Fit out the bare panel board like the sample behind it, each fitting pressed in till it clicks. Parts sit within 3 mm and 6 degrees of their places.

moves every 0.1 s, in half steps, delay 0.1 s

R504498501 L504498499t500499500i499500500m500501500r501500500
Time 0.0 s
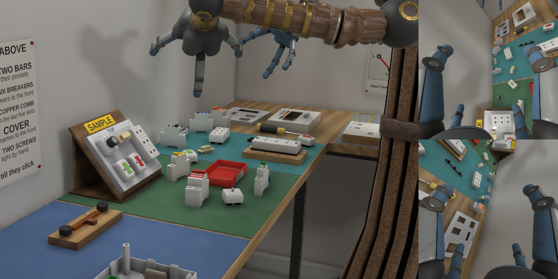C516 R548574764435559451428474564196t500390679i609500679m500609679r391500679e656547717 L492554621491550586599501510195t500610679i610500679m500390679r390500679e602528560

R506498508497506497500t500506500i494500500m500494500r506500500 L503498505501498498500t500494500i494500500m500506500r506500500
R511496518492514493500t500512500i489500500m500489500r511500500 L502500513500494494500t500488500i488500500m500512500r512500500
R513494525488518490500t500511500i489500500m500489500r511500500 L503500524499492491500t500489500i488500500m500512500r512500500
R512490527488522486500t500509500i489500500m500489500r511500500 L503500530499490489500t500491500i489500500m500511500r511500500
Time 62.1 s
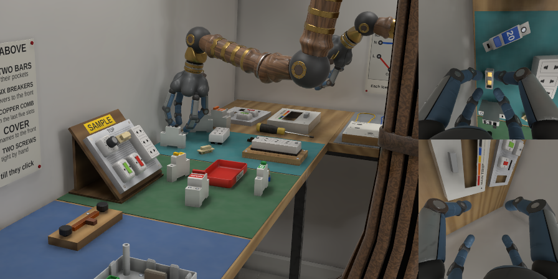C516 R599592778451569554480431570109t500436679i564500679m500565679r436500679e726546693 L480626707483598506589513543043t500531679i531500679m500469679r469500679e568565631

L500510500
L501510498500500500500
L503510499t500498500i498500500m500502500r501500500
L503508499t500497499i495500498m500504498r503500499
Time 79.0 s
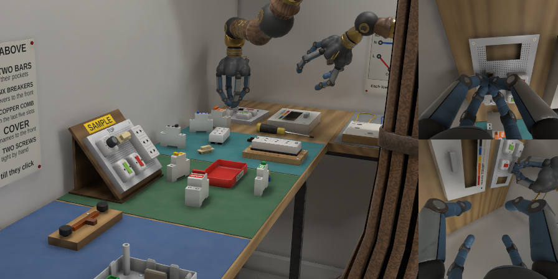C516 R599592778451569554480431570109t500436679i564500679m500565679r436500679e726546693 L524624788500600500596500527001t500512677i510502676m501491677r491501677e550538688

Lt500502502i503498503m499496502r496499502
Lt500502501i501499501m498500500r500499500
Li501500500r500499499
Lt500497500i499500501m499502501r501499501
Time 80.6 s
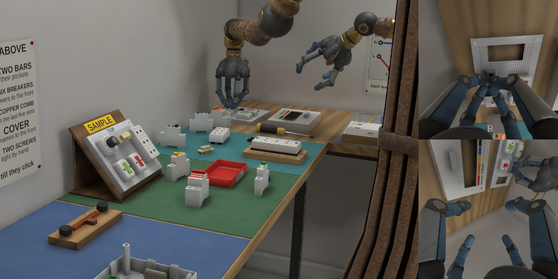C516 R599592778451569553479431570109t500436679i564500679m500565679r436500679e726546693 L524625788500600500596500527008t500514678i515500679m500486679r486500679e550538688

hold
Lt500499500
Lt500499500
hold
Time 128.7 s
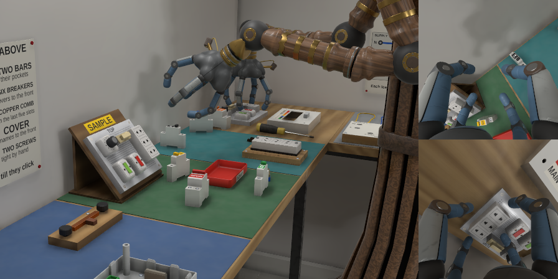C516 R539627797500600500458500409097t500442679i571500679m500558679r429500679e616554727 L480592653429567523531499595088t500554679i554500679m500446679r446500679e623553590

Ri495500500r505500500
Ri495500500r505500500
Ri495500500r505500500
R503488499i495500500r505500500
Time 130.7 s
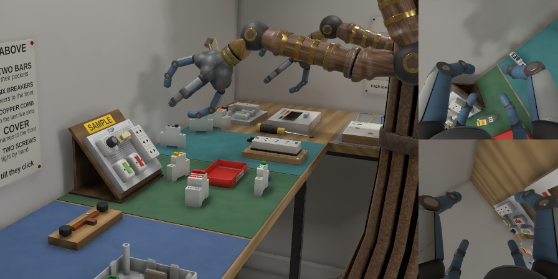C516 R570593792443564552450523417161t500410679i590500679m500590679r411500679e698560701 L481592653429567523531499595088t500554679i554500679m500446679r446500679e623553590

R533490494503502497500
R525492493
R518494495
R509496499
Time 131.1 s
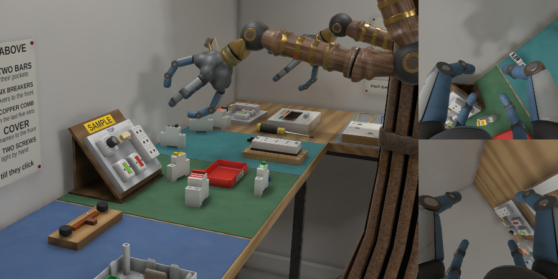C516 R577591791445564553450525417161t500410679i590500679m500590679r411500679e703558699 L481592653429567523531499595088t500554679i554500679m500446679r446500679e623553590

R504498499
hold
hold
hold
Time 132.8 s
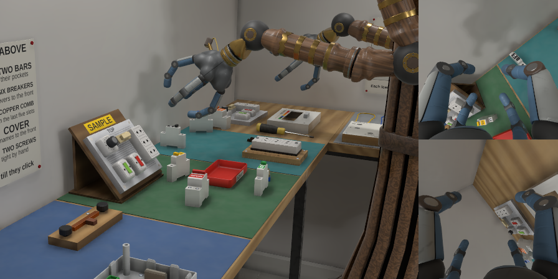C516 R577591790445564553450525417161t500410679i590500679m500590679r411500679e704558698 L481592653429567523531499595088t500554679i554500679m500446679r446500679e623553590

hold
hold
hold
hold
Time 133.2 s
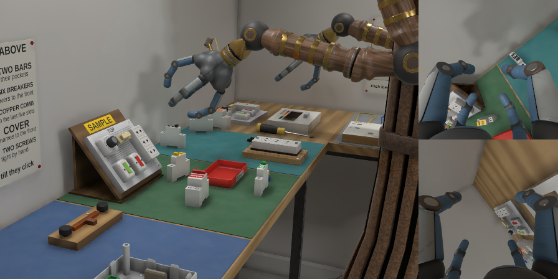C516 R577591790445564553450525417161t500410679i590500679m500590679r411500679e704558698 L481592653429567523531499595088t500554679i554500679m500446679r446500679e623553590

done
